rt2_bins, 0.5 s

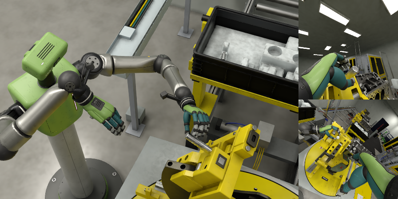R 462 0 1465, 0 0 -100, 92 39 0, 96, tips 15 -12 123, 21 106 124, 4 106 125, -13 107 122, -28 104 102. L 666 236 1338, 64 -71 -29, -51 -13 -85, 41, tips 15 -19 124, 21 -75 125, 4 -75 125, -12 -75 122, -27 -77 109. Camera 1139 -423 2678, -43 40 -81, 70 71 -2

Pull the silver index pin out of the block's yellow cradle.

0 128 128 128 128 128 128 0 128 128 128 128 128 128 128 128 128 128 128 128 128 128 128 153 102 117 128 128 128 175 128 124 128 128 134 128 128 134 128 128 135 128 128 135 128
